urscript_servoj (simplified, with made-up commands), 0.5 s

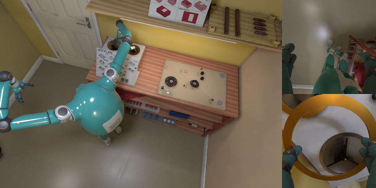R joints 107 96 -123 59 -59 76 68, 391 -675 994, 0 0 -100, 4 100 0, 116, tips 0 -63 147, 12 70 146, -12 69 147. L joints 113 92 -70 109 -60 109 -14, 358 320 1197, 0 0 -100, 47 -88 0, 126, tips 0 75 145, 12 -74 147, -12 -74 147. Torso joints 480. Base. Camera -629 185 2313, 29 -36 -89, -74 -68 3
right: servoj([1.8624, 1.6680, -2.1447, 1.0299, -1.0275, 1.3333, 1.1786])
right: rq_move(21)
right: set_thumb([0.000, -0.063, 0.147])
right: set_index([0.012, 0.070, 0.146])
right: set_middle([-0.012, 0.069, 0.147])
left: servoj([1.9696, 1.5976, -1.2169, 1.8940, -1.0520, 1.8953, -0.2455])
left: rq_move(0)
left: set_thumb([0.000, 0.075, 0.145])
left: set_index([0.012, -0.074, 0.147])
left: set_middle([-0.012, -0.074, 0.147])
set_torso([0.480])
set_base([0.000, 0.000, 0.0000])

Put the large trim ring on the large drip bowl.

right: servoj([1.8638, 1.6683, -2.1447, 1.0315, -1.0287, 1.3334, 1.1804])
right: rq_move(0)
right: set_thumb([0.000, -0.089, 0.137])
right: set_index([0.012, 0.085, 0.139])
right: set_middle([-0.012, 0.092, 0.136])
left: servoj([1.9687, 1.5981, -1.2172, 1.8930, -1.0526, 1.8952, -0.2473])
set_base([0.019, 0.012, 0.0363])
